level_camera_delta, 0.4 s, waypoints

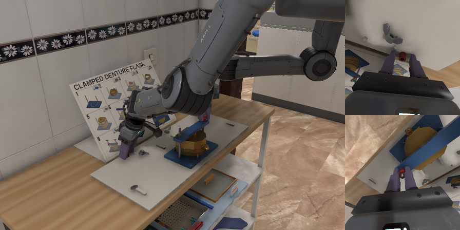R 114 506 1020, 0 100 0, -93 0 -38, 17. L -170 606 933, -28 95 12, -40 0 -92, 40. Base. Camera 633, 0 44 90, 100 1 0

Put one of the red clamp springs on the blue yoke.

R500505500500500500483 L500500500 B500500500
